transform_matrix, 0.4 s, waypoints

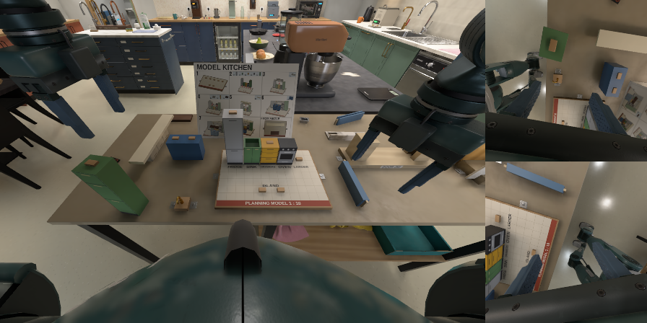R 309 -264 231, 1 0 -100, -86 -51 -1, 82. L 383 271 297, 1 0 -100, 99 -13 1, 78. Base. Head 0 47. Camera 109 0 466, 68 0 -73, 0 -100 0
right matrix: 0.509 -0.861 0.011 0.309 -0.861 -0.509 0.004 -0.264 0.002 -0.012 -1.000 0.231; gripper: 0.082
left matrix: 0.133 0.991 0.011 0.383 0.991 -0.133 -0.002 0.271 -0.001 0.011 -1.000 0.297; gripper: 0.078
base: 0.000 0.000 0.000
head: 0.001 0.819

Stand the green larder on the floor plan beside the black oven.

right matrix: 0.509 -0.861 0.011 0.310 -0.861 -0.509 0.003 -0.264 0.003 -0.011 -1.000 0.231
left matrix: 0.166 0.986 -0.002 0.346 0.986 -0.166 0.008 0.328 0.008 -0.003 -1.000 0.250
